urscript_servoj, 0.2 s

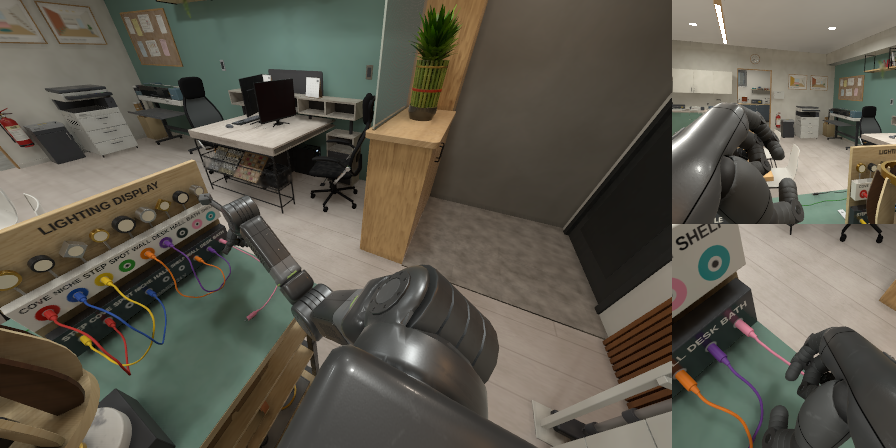R joints 35 14 10 88 2 -92 66, 581 -366 109, 34 42 -84, 38 -88 -28, 15, tips 17 26 107, 17 68 108, 6 44 74, -10 40 66, -21 39 59. L joints 25 46 62 118 100 -97 28, 290 417 472, 50 -71 -48, -78 -13 -61, 10, tips 17 -29 107, 18 -64 108, 6 -43 74, -10 -40 66, -21 -39 60. Torso joints 373. Base. Head -61 38. Camera 34 -74 618, 38 -69 -61, -87 -49 0
servoj([0.6043, 0.2400, 0.1693, 1.5350, 0.0339, -1.6075, 1.1542]) # right
rq_move(215) # right
set_thumb([0.017, 0.026, 0.107]) # right
set_index([0.017, 0.068, 0.108]) # right
set_middle([0.006, 0.044, 0.074]) # right
set_ring([-0.010, 0.040, 0.066]) # right
set_little([-0.021, 0.039, 0.059]) # right
servoj([0.4350, 0.8018, 1.0906, 2.0618, 1.7369, -1.6919, 0.4921]) # left
rq_move(229) # left
set_thumb([0.017, -0.029, 0.107]) # left
set_index([0.018, -0.064, 0.108]) # left
set_middle([0.006, -0.043, 0.074]) # left
set_ring([-0.010, -0.040, 0.066]) # left
set_little([-0.021, -0.039, 0.060]) # left
set_torso([0.373])
set_base([0.000, 0.000, 0.0000])
set_head([-1.0629, 0.6598])

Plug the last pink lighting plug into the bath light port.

servoj([0.4431, 0.2538, 0.1793, 1.7809, 0.1395, -1.6506, 1.0311]) # right
rq_move(213) # right
set_thumb([0.017, 0.026, 0.106]) # right
set_index([0.017, 0.069, 0.107]) # right
set_little([-0.021, 0.040, 0.059]) # right
servoj([0.4356, 0.8027, 1.0905, 2.0619, 1.7368, -1.6915, 0.4929]) # left
set_index([0.017, -0.064, 0.108]) # left
set_middle([0.006, -0.044, 0.074]) # left
set_base([0.000, 0.000, -0.0001])
